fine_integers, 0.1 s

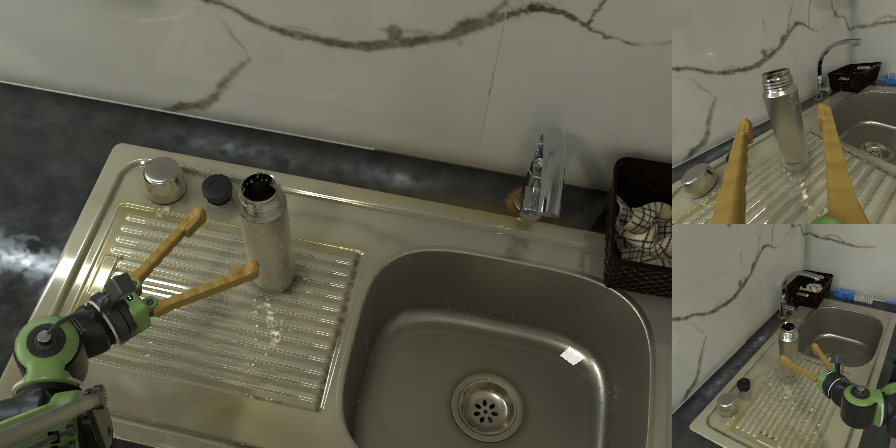R 629 5 167, 83 -55 -12, -55 -83 0, 96. Camera 107 -288 1103, 52 14 -84, 24 -97 -2
62876,513,16713,20103,-6055,17870,9600

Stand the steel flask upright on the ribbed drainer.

60603,1953,18974,20709,-6154,17356,9600
